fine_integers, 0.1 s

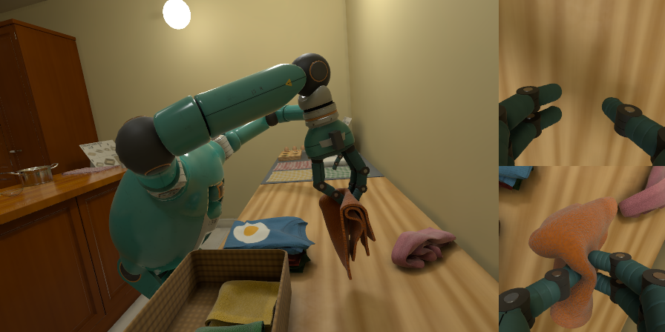R 558 -366 983, 20 8 -98, 91 35 22, 4, tips 0 -8 145, 12 13 146, -12 14 147. L 557 278 900, -1 -1 -100, 100 -1 -1, 36, tips 0 27 145, 12 -26 147, -12 -26 147. Base. Camera 512 -887 1156, -24 95 -18, 97 22 -12
55838,-36571,98270,17032,24769,2774,447,0,-772,14528,1152,1339,14624,-1152,1431,14658,55672,27807,89962,-22307,-22094,151,3584,0,2704,14540,1152,-2592,14651,-1152,-2588,14664,0,0,0

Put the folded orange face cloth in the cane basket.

55798,-41154,97873,18076,23774,2748,0,0,733,13793,1152,169,14172,-1152,155,14174,55683,27785,89984,-22306,-22092,145,3557,0,2681,14536,1152,-2580,14657,-1151,-2655,14674,-3,6,2
